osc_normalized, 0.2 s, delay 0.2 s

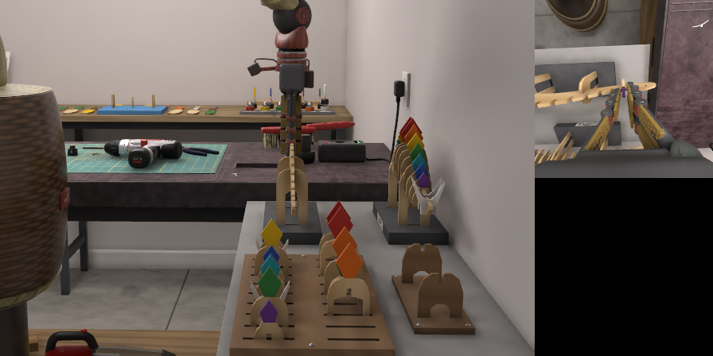R 605 381 123, 0 0 -100, 3 100 0, 13. Camera 527 -1311 382, 2 98 -19, 100 -2 0

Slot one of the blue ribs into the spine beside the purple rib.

[-0.001, 0.001, 0.030, 0.000, 0.000, 0.000, 0.80]
